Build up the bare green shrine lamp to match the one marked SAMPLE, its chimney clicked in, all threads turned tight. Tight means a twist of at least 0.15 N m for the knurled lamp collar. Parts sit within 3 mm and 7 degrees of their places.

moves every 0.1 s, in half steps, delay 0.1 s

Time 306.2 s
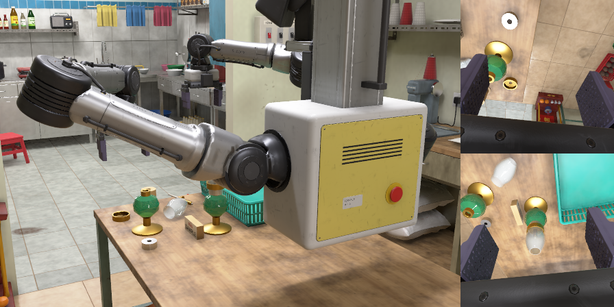C515 R480563635500600500589500546094e558531614 L438580545500600500411500454094e427529464

hold
R500494500 L500494500
R500482500e500482500 L500482500e500482500
R500464500e500464500 L500464500e500464500
R498450500e500454498 L500450500e500452500
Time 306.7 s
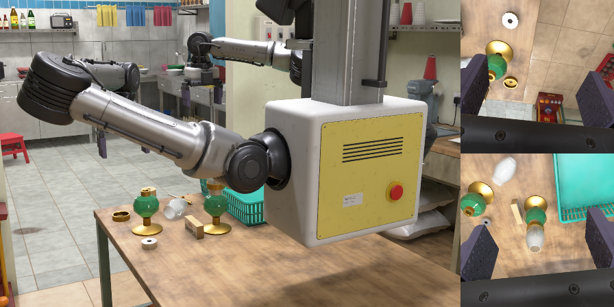C515 R480560635500600500589500546094e558530613 L438577545500600500411500454094e427528464

R498448500e497454497 L500448500e502452500
R500452500e500454498 L500452500e502454500
R502458500e500456500 L500458500e500458500
R500462500e502460502 L500464500e498460500
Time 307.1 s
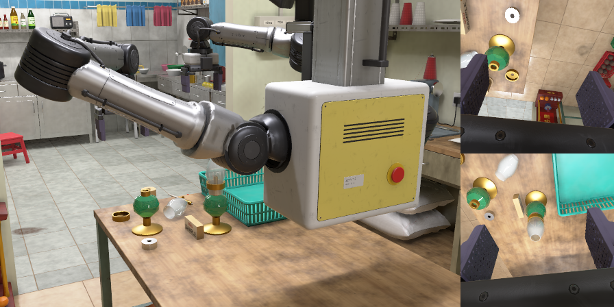C515 R480550635500600500589500546094e557520613 L438566545500600500411500454094e428518464

R500476500e503468505 L500476500e496468501
hold
L500500500
hold
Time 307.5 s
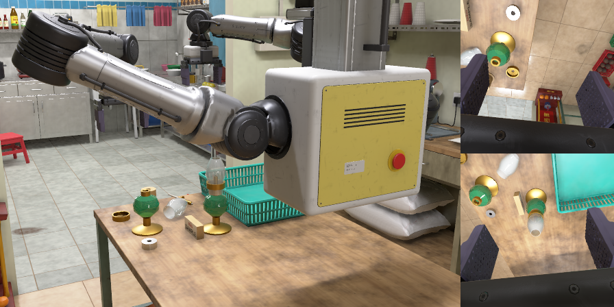C515 R480546635500600500589500546094e558513614 L438562545500600500411500454094e427512464

hold
hold
B502500503
B509500514
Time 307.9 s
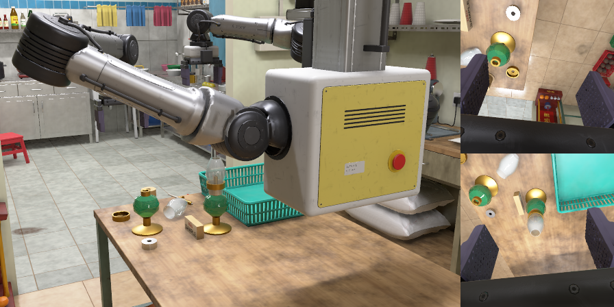C515 R480546635500600500589500546094e558513614 L438562545500600500411500454094e427512464

B519500529
B530500545
B539498558
B545496567
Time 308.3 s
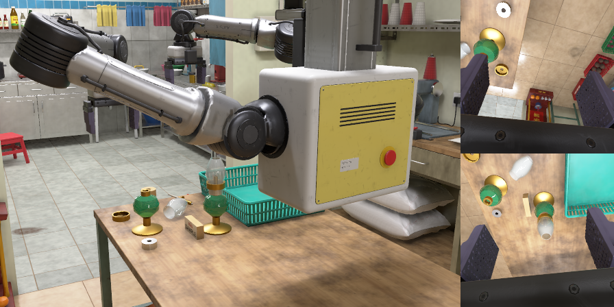C515 R464546634500600500584500554094e547513619 L431562540500600500416500446094e428512460

B548494572
B547492571
B543490567
B537490558
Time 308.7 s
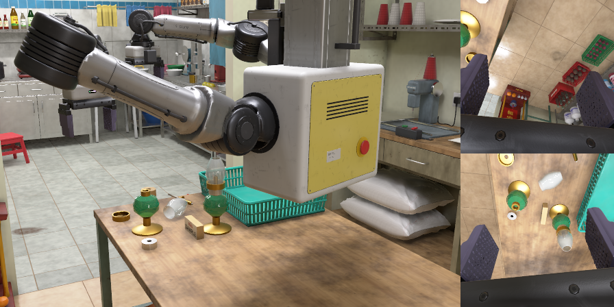C515 R433546631500600500571500570094e517513632 L420562532500600500429500430094e433512452

B528491545
B518493530
B508497514
hold
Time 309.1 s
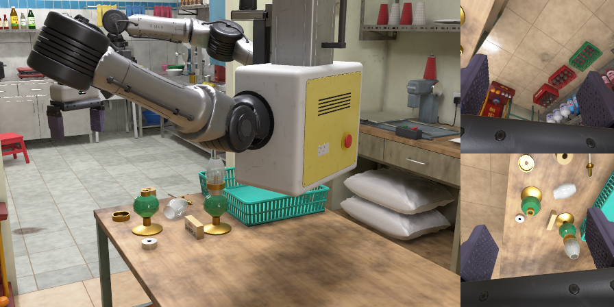C515 R418546626500600500562500578094e498513638 L416562526500600500438500422094e440512448

hold
hold
hold
hold
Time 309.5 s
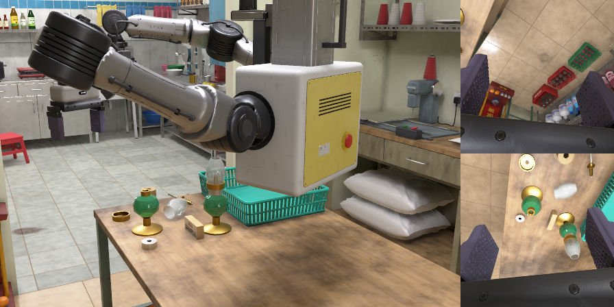C515 R418546626500600500562500578094e498513638 L417562526500600500438500422094e440512448

hold
hold
R513522505502498500460
R529546510502498502460
R544568515505498503460
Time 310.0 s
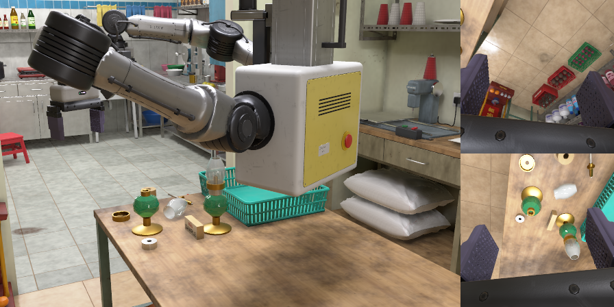C515 R419547626500600501562500579094e498513640 L416562526500600500438500422094e440512448

R553580517505496503500
R557588516507494503460
R557590516507494503460
R557590516507494503460e538516551
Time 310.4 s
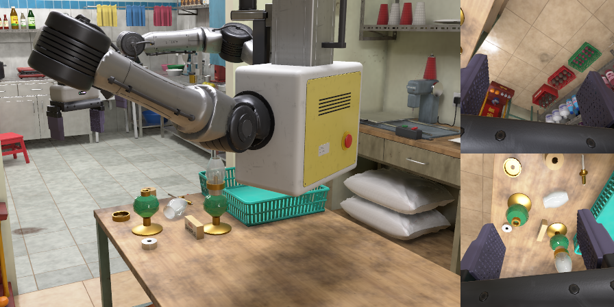C515 R429563630498600505560498580073e507516655 L416562526500600500438500422094e440512448

R557590518507494503468e536516545
R557590518507496503500e534520542
R557588518504496501500e529526539
R555588519505496503500e526526535
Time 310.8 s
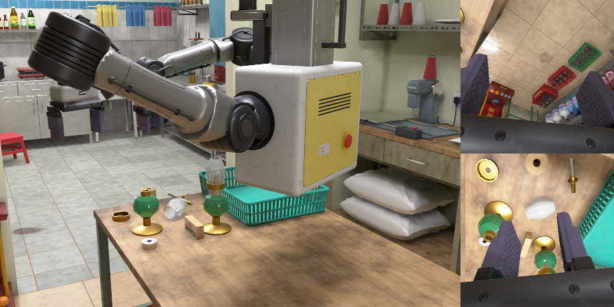C515 R441583633495599510556495582037e515520665 L416562526500600500438500422094e440512448

R555588519507494503500
R557590516507494503500
R557590516507496503500
R557590518507496503500
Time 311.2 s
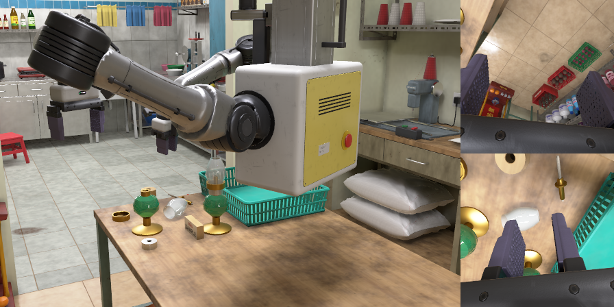C515 R453601637492599514553492584032e520526672 L416562526500600500438500422094e440512448

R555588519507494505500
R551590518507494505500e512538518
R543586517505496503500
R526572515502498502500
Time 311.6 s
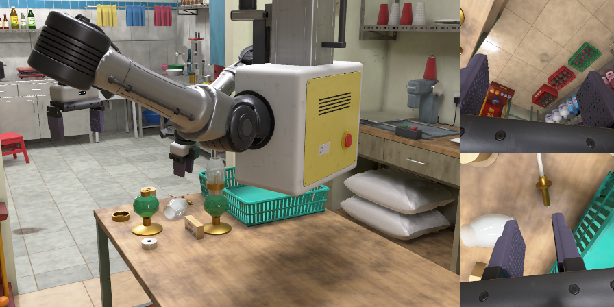C515 R465621641489598519550489586032e524534677 L416562526500600500438500422094e440512448

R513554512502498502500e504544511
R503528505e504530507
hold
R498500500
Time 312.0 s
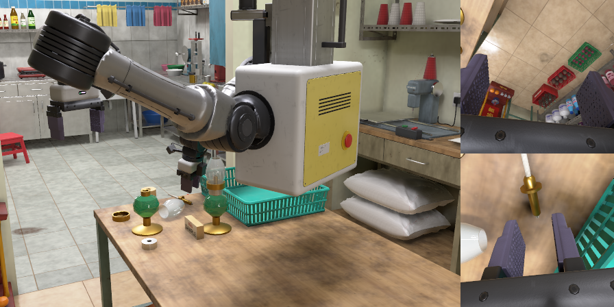C515 R468633643487597520549488586032e525542679 L416562526500600500438500422094e440512448

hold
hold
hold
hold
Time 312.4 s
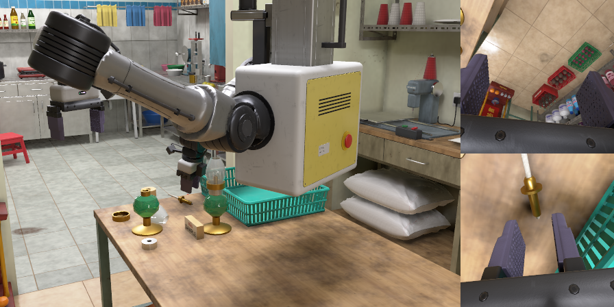C515 R468633643487597520549488586032e525542679 L416562526500600500438500422094e440512448

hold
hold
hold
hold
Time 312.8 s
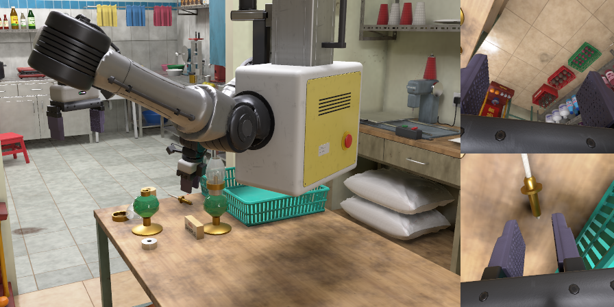C515 R468633643487597520549488586032e525542679 L416562526500600500438500422094e440512448

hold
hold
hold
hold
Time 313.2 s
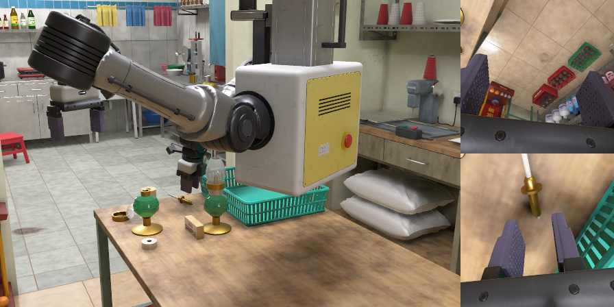C515 R468633643487597520549488586032e525542679 L416562526500600500438500422094e440512448

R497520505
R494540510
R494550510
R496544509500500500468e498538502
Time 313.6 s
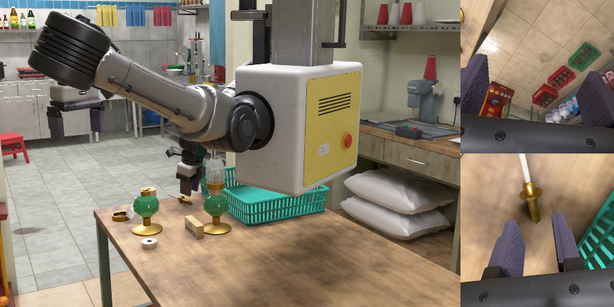C515 R468637644488597520549488586032e524545679 L416562526500600500438500422094e440512448

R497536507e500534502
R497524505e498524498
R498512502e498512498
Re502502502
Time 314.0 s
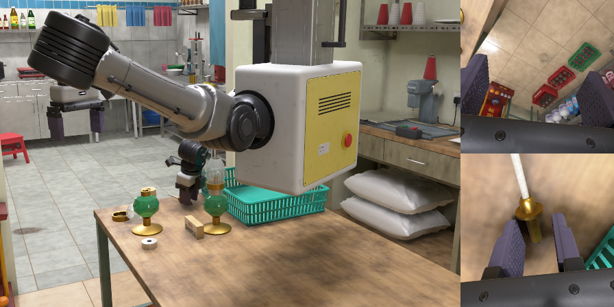C515 R467645646488597520549488586031e523552679 L416562526500600500438500422094e440512448

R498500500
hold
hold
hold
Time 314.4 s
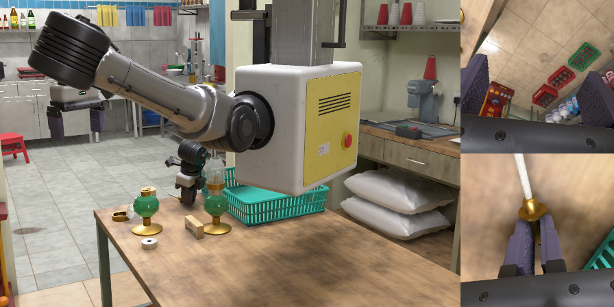C515 R466644646488597521549488586010e523552679 L416562526500600500438500422094e440512448

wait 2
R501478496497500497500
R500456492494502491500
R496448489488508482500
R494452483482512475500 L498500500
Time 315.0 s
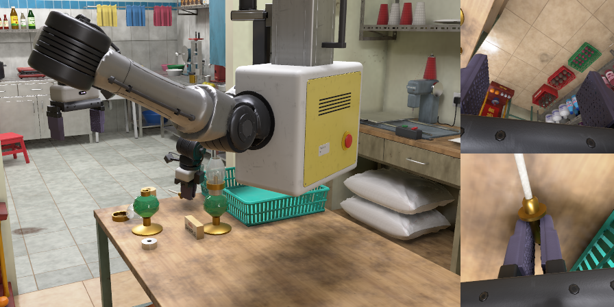C515 R467639645492598518550489586010e524550679 L416562526500600500438500422094e440512448

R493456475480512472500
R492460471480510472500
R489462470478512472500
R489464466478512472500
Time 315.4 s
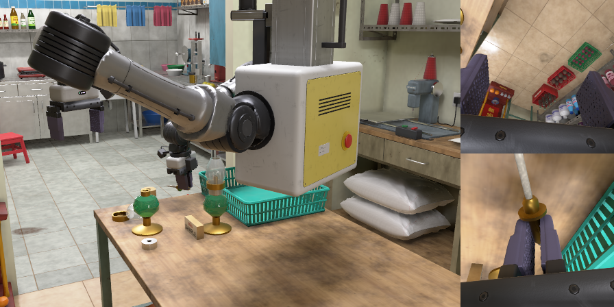C515 R465630639513599503555490583010e521546677 L416562526500600500438500422094e440512448

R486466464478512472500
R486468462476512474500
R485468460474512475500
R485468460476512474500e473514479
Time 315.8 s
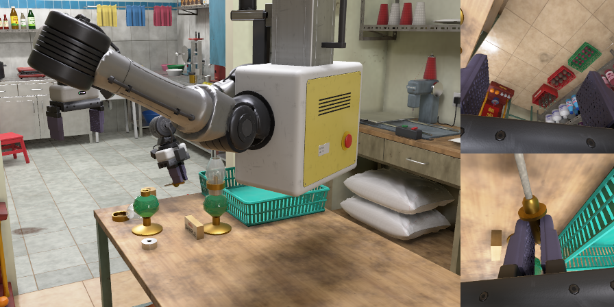C515 R462622632531594484561493579010e516548674 L416562526500600500438500422094e440512448

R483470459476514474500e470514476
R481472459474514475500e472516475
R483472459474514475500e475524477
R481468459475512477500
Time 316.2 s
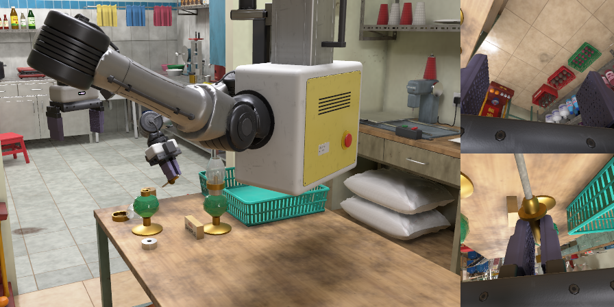C515 R458616623545581464567496574010e510551669 L416562526500600500438500422094e440512448

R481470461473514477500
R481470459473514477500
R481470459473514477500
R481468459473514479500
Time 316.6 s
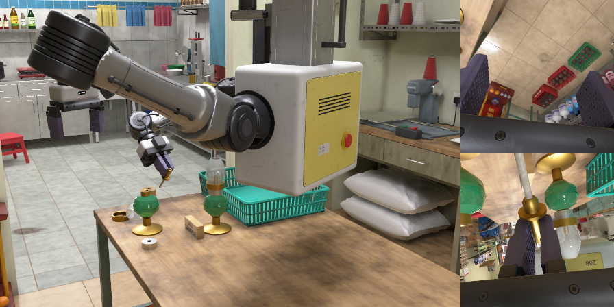C515 R454609614553564444574498567010e506557665 L416562526500600500438500422094e440512448

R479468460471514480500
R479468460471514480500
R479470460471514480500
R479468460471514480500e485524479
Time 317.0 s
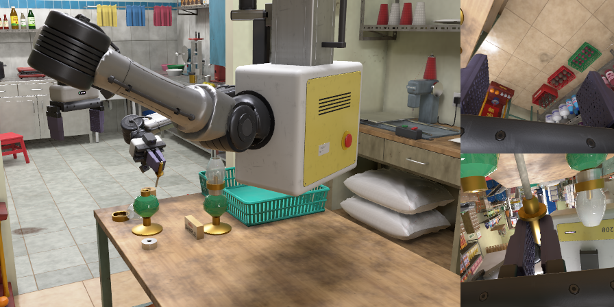C515 R450602606554543428580499560010e502563660 L416562526500600500438500422094e440512448

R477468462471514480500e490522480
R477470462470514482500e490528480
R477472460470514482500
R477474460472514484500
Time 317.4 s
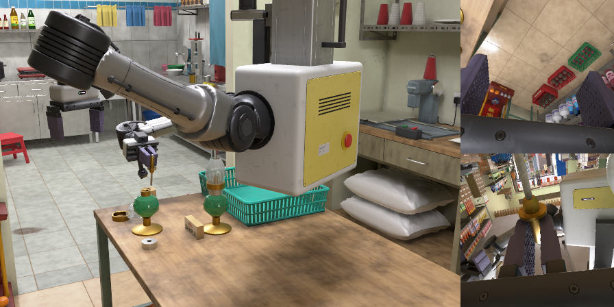C515 R445596598551518416586500552010e499569655 L416562526500600500438500422094e440512448

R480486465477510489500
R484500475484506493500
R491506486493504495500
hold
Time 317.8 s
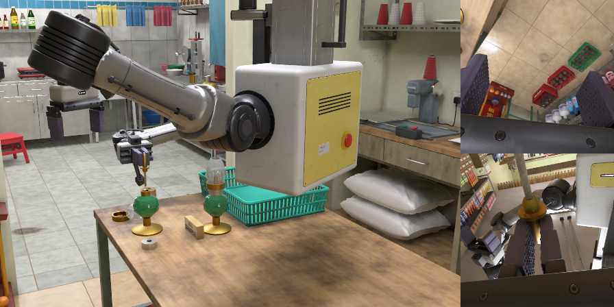C515 R441594591546502411589500546010e498575651 L416562526500600500438500422094e440512448

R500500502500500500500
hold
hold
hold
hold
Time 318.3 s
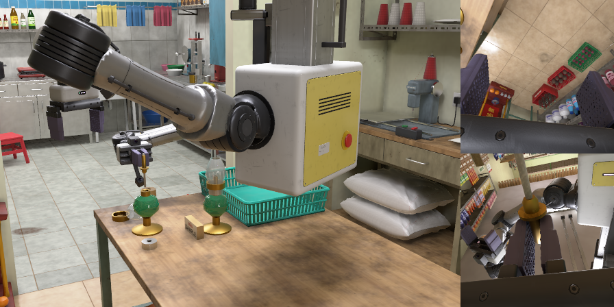C515 R441594591546501411589500546010e497576650 L416562526500600500438500422094e440512448

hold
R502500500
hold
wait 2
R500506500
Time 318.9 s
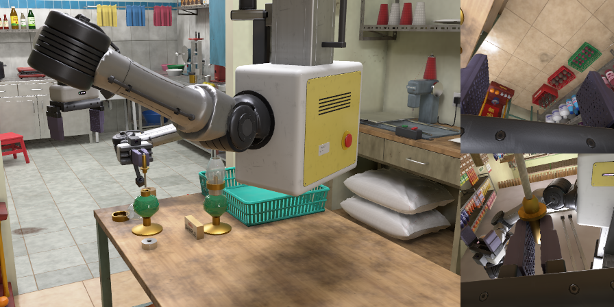C515 R441594591546501411589500546010e498576651 L416562526500600500438500422094e440512448

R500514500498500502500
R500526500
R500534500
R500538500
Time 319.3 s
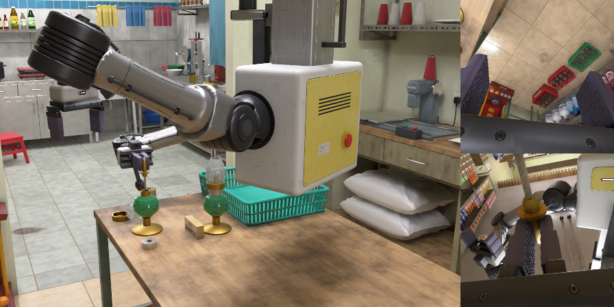C515 R441598591546501411589501546010e498577650 L416562526500600500438500422094e440512448

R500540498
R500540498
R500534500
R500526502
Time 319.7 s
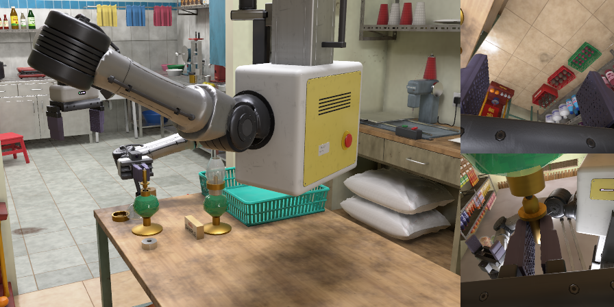C515 R441606591546501411589501546010e497582646 L416562526500600500438500422094e440512448

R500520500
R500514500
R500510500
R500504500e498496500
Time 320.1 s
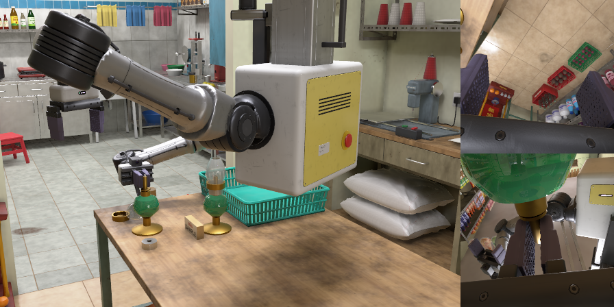C515 R441610591546501411589501546010e497584644 L416562526500600500438500422094e440512448

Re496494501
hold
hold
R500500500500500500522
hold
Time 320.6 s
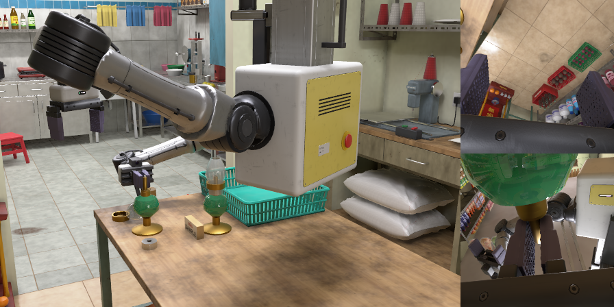C515 R441610591546501411589501546010e496584644 L416562526500600500438500422094e440512448

hold
hold
hold
hold
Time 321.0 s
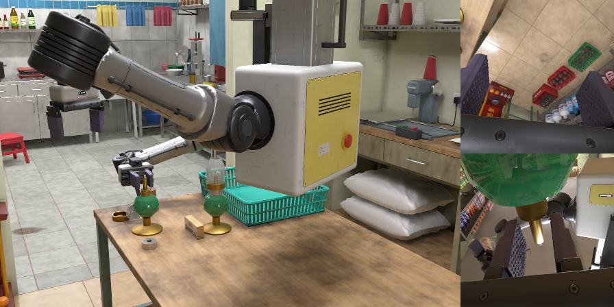C515 R441610591546501411589501546032e496584644 L416562526500600500438500422094e440512448

R494494511
R486482530502498502500
R483470534511492506500
R487462525521484512500
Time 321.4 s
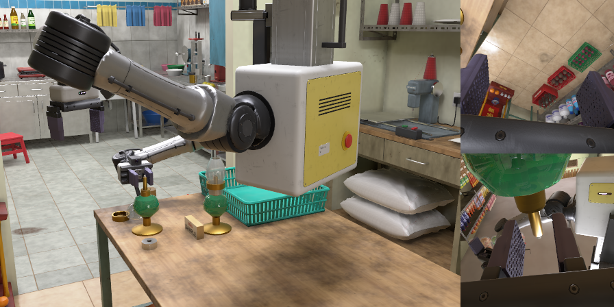C515 R440609594546502411589501546032e496583644 L416562526500600500438500422094e440512448

R495460507524480515528
R504464489526480517500
R513470473526478517500
R515478464525478519500
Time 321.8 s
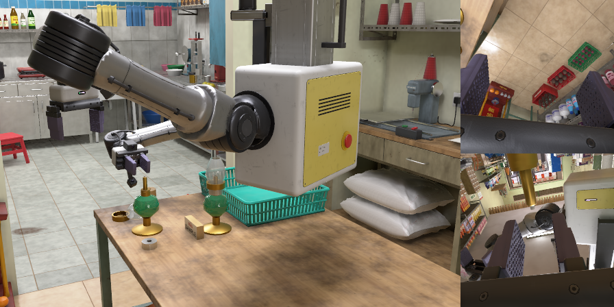C515 R438601596556521420582501557032e492572643 L416562526500600500438500422094e440512448

R515488458523478522500
R517496455523480522500e492452493
R517498455523480522500e489454488
R515500458521480522500e488458484
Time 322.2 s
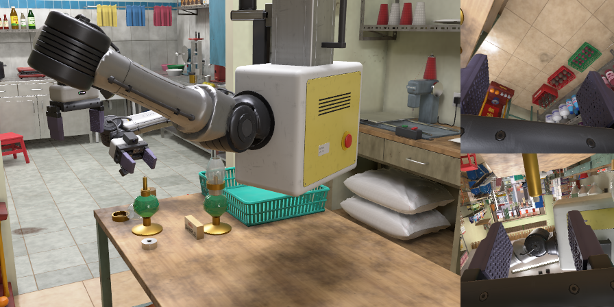C515 R442598588563543435572501570060e490562642 L416562526500600500438500422094e440512448

R515502456520478524500e490462482
R515504454520478524500e489460476
R515506454520480524500
R513510456518480525500
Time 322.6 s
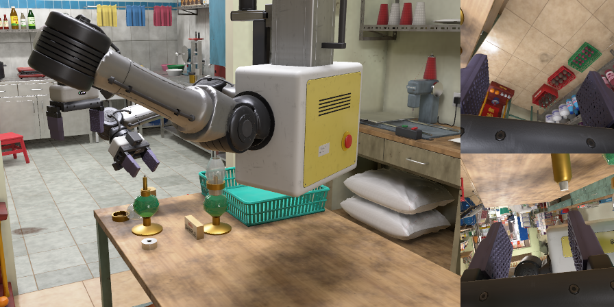C515 R445598578562562453560501580060e487553638 L416562526500600500438500422094e440512448

R514514458516480527500
R512520459516480527500
R510528461514480528500
R509534465512480528500
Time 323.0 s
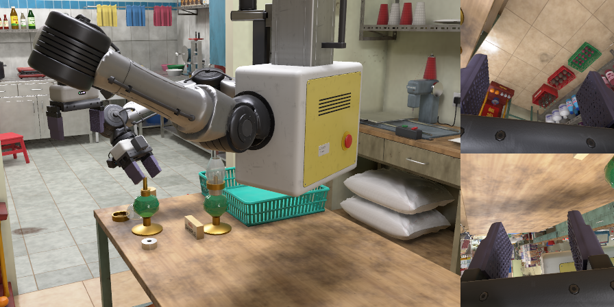C515 R448601569554579471547500588060e485547632 L416562526500600500438500422094e440512448

R506540472513480530500
R504546479513478530500
R501550485511478530500e496486480
R500552490508480529500
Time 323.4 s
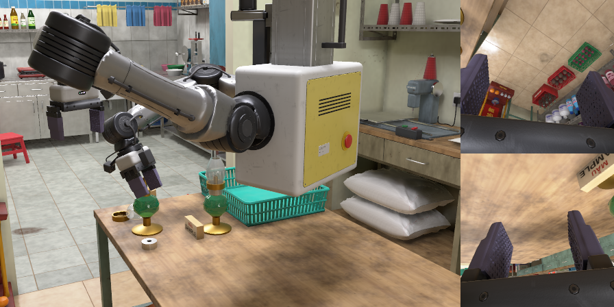C515 R449610563540591486533500594060e484544627 L416562526500600500438500422094e440512448

R497552497506480529500
R496552499507480531500
R494552501505480532500
R494552501505480532500e498518502
